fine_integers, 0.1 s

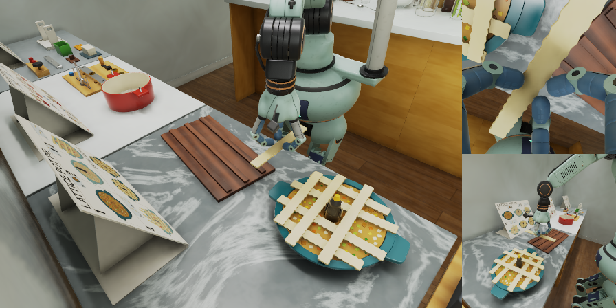R 432 232 157, -1 -2 -100, 3 -100 2, 21, tips 0 -24 133, 12 10 131, -13 10 130. Base. Camera 872 581 597, -49 -59 -64, -73 68 -7
43175,23161,15683,31232,497,-164,2112,0,-2415,13306,1248,955,13052,-1261,954,13041,0,0,0

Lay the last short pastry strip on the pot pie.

43243,29456,15582,31344,910,-129,653,0,-1927,13050,1120,672,12916,-1139,672,12910,-25,-23,0
